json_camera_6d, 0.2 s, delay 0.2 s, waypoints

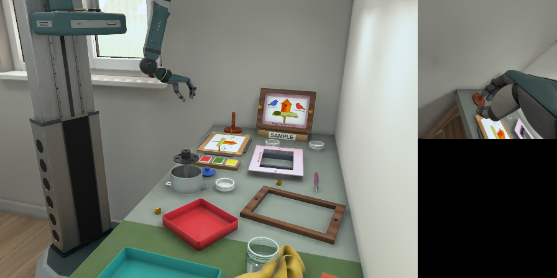R -101 -194 1547, 30 84 45, 87 -43 22, 22, tips 15 28 125, 24 66 125, 6 65 125. Base. Camera 507, 0 -94 -34
{"arm": {"position": [-0.101, -0.194, 1.547], "rotation": [-0.379, -0.326, 0.866, 0.874, -0.434, 0.219], "gripper": 0.022, "thumb": [0.015, 0.028, 0.125], "index": [0.024, 0.066, 0.125], "middle": [0.006, 0.065, 0.125]}, "base": [0.000, 0.000, 0.000]}

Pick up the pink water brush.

{"arm": {"position": [-0.044, -0.233, 1.506], "rotation": [-0.303, -0.320, 0.898, 0.942, -0.241, 0.232], "gripper": 0.022, "thumb": [0.015, 0.028, 0.125], "index": [0.024, 0.066, 0.125], "middle": [0.006, 0.065, 0.125]}, "base": [0.000, 0.000, 0.000]}
